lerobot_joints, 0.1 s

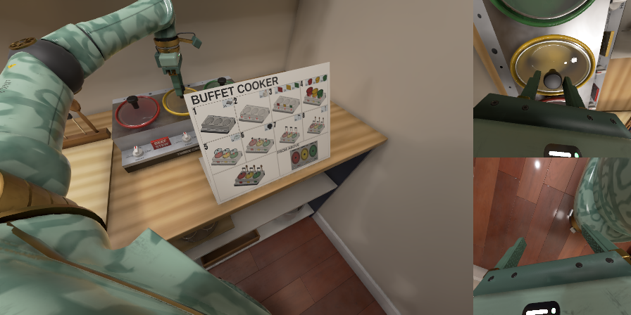R joints 30 32 -122 56 -135 22 -118, 83 -323 407, -26 0 -97, -1 100 0, 110. L joints 105 59 -87 64 131 -122 -6, 551 500 1008, 0 0 -100, -80 -60 0, 44. Torso joints 278. Base. Head 30 50. Camera 157 39 1309, 56 32 -77, 50 -87 0
{"right_j1.pos": 29.5, "right_j2.pos": 32.0, "right_j3.pos": -121.7, "right_j4.pos": 56.1, "right_j5.pos": -134.9, "right_j6.pos": 22.1, "right_j7.pos": -117.8, "right_grip.pos": 100, "left_j1.pos": 105.1, "left_j2.pos": 59.4, "left_j3.pos": -86.5, "left_j4.pos": 64.5, "left_j5.pos": 130.8, "left_j6.pos": -121.8, "left_j7.pos": -5.9, "left_grip.pos": 40, "t1.pos": 278.3, "forward.pos": 0.0, "left.pos": 0.0, "turn_left.pos": 0.0, "pan.pos": 30.1, "tilt.pos": 50.0}

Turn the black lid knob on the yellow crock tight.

{"right_j1.pos": 29.7, "right_j2.pos": 32.7, "right_j3.pos": -121.3, "right_j4.pos": 57.3, "right_j5.pos": -136.4, "right_j6.pos": 22.7, "right_j7.pos": -117.0, "right_grip.pos": 100, "left_j1.pos": 110.1, "left_j2.pos": 59.5, "left_j3.pos": -94.4, "left_j4.pos": 64.6, "left_j5.pos": 132.8, "left_j6.pos": -118.4, "left_j7.pos": 19.7, "left_grip.pos": 40, "t1.pos": 275.9, "forward.pos": 0.0, "left.pos": 0.0, "turn_left.pos": 0.0, "pan.pos": 30.0, "tilt.pos": 50.0}
